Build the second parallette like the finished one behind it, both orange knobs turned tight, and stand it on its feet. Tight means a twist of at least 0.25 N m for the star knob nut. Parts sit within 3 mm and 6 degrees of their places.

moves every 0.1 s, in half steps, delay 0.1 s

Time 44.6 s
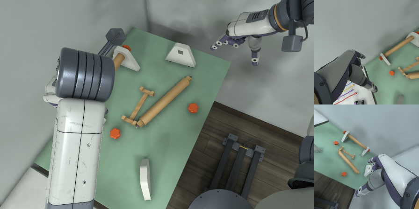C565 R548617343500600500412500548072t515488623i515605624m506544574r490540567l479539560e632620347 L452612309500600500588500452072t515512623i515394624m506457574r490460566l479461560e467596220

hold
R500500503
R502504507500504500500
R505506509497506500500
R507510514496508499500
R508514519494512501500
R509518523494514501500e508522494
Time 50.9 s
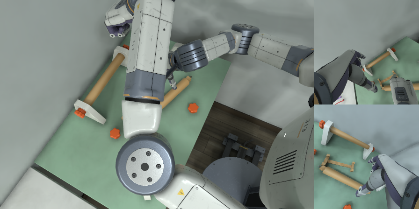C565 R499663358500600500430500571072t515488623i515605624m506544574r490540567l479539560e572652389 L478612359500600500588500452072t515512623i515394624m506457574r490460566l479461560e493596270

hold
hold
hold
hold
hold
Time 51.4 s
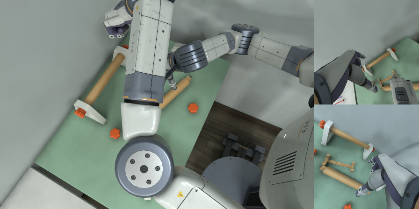C565 R499663357500600500430500571072t515488623i515605624m506544574r490540567l479539560e572652388 L478612358500600500588500452072t515512623i515394624m506457574r490460566l479461560e493596269

hold
hold
hold
hold
R500518500t500506502i500494502e509496508 L496510489500498500500t500494502i500506502
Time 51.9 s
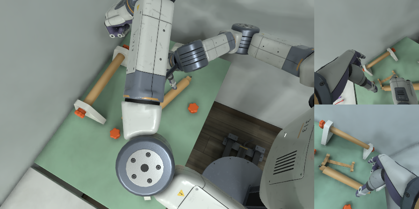C565 R499663357500600500430500571072t515488623i515605624m506544574r490540567l479539560e572652388 L478612358500600500588500452072t515512623i515394624m506457574r490460566l479461560e493596270

R501542498t500512501i500489501e517498511 L490524474500494500500t500488501i500511501
R501576498i500488501e528516510 L481546451500490503500i500512501
R501602498t500511500i500489500e536538501 L472562433500488503500t500489500i500511500e456530433
R504616498t500511500i500489500e538548495 L466576418500484503500t500489500i500512500e453526415
R504614498t500506500i500494500r500500499l500500499e538546492 L465584407500482503500t500488500i500512500e457534408
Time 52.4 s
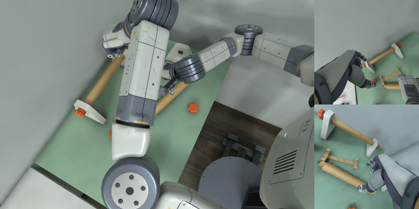C565 R499684356500600500430500571047t515504625i516588626m506544574r490540567l479539560e579658389 L472624345498600501592502461047t515496625i515412626m506457574r490460566l479461560e484602256

R504590498t501519499i501481499m500500498r500500497l500501498e526534493 L468586404500482503500t500488500i500511500e463546410
R501558498t500504500i500495500m501500500r500500499l500501500 L471584403500480503500t500491500i500505500e470550411
R500528500t501520498i501481498m500500498r500500498l500500499 L481582404500480503500t500497500i500504500e477548411
Rt499495500i499508500m500500501r500500501l500500501 L496578401499482504500t500498500
L512576394499482504500i500504500
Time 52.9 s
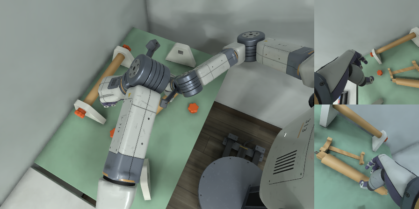C565 R500698356500600500430500571021t516521624i516571625m506544573r490540565l478539559e583663388 L466646319494600501597506477030t515485625i516423626m506457574r490460566l479461560e476614233

L525572391499480504500t501489498i501513498m500500498r500500498l500500498
Rt500495500 L532570392500480503500t500496499i500504499m501500500r500500499l501500500
L535566394500482503500t499501500i499496500m500500501e506516417
R500500500 L536568393499482504500t499505501r500500501l500500501e511504421
L536566393499480504500e514514423
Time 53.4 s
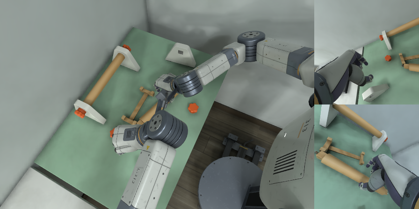C565 R500697356500600500430500571038t515510624i515583625m506544574r490540566l478539559e583663388 L474664291490599500599510494026t515482624i515425625m506457574r490460566l479461559e477622210

L534564399500482503500i500499500e518526427
L528556412499484502500e518526434
L519540436499488502500
L513526459499492502500
L507512482
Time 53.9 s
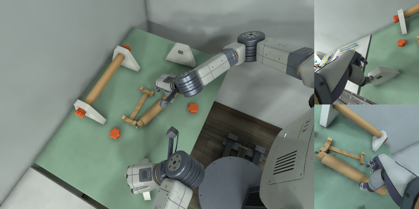C565 R500697356500600500430500571038t515510624i515583625m506544574r490540566l478539559e583663388 L480677271487599499599513506028t515483624i515424625m506457574r490460566l478461560e481628195

L502504494
hold
L500500500
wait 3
R500508500t500506500i500495500 L499510502t500494500i500504500
R500518500 L499518502501500498500
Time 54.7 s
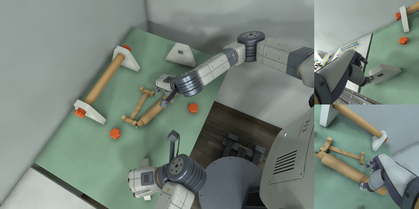C565 R500698356500600500430500571037t515511624i515583625m506544574r490540566l478539559e583663388 L481678270488599499599513507026t515482624i515424625m506457574r490460566l478461560e482628195

R501530498t500506500i500495500 L500528500i500504500
R500536497t500504500i500495500 L500532500t500495500i500504500
R500536497t500503500i500495500 L502528501t500496500i500504500
R500532500t500503500i500495500 L500520500t500496500i500504500
R500526500t500504500i500495500 L500510500t500495500i500504500
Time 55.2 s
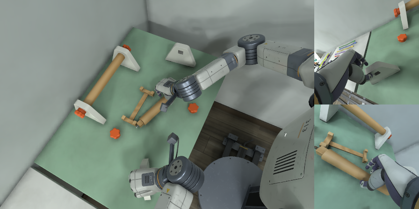C565 R500706356500600500430500571025t515519624i515574625m506544574r490540566l478539559e585666387 L481685270488599499599512507016t515474625i515431625m506457574r490460566l478461560e482632195

R500520500t500504500i500495500 Lt500495500i500504500
R500510500t500499500i500495500 Lt500495500i500504500
Ri500495500 L500500500500498500500t500495500i500504500
Rt500504499i500496499 Lt500497499i500503499
Rt501513498i501490498m500500498r500501498l501500498 L500500500500500500500t501490497i501510497m500500498r500500498l500499498
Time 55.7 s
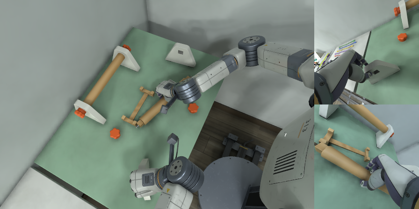C565 R500709356500600500430500571022t515519624i515569625m506544574r490540566l478539559e586667386 L481685270488599499599512508010t515470625i515434626m506457574r490460566l478461560e482632195

Rt501520496i502485495m500500497r500500497 Lt502484494i502516495m500500497r500500497l501500497
Rt501519496i502483495m500500497l501500497 Lt502482494i502517495m500500497l501499497
Rt501519496i502482495m500500497r500500497 Lt502482494i502518495m500500497r500500497l501499497
Rm500500497r500500497l501500498 Lm500500497r500500497
Rm500500497l500500498 Lm500500497r500500497l500500498
